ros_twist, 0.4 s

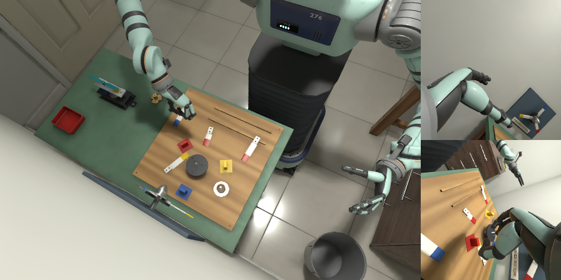R 466 -223 104, 35 2 -94, 3 100 3, 16, tips 14 19 90, 14 60 91, 5 36 63. L 474 283 178, 48 -87 11, -86 -49 -12, 81, tips 13 10 103, 18 -89 104, 3 -89 105. Base. Camera 722 124 867, -27 -27 -92, -48 87 -11

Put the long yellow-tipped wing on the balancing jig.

right_twist: {linear: {x: 0.218, y: 0.025, z: -0.060}, angular: {x: 0.15, y: 0.08, z: -0.42}}
right_gripper: {position: 0.016}
right_thumb: {thumb_x: 0.000, thumb_y: 0.000, thumb_z: 0.000}
right_index: {index_x: 0.000, index_y: 0.000, index_z: 0.000}
right_middle: {middle_x: 0.000, middle_y: 0.000, middle_z: 0.000}
left_twist: {linear: {x: 0.001, y: 0.000, z: 0.000}, angular: {x: 0.00, y: 0.00, z: 0.00}}
left_gripper: {position: 0.081}
left_thumb: {thumb_x: 0.000, thumb_y: 0.000, thumb_z: 0.000}
left_index: {index_x: 0.000, index_y: 0.000, index_z: 0.000}
left_middle: {middle_x: 0.000, middle_y: 0.000, middle_z: 0.000}
cmd_vel: {linear: {x: 0.000, y: 0.000}, angular: {z: 0.000}}
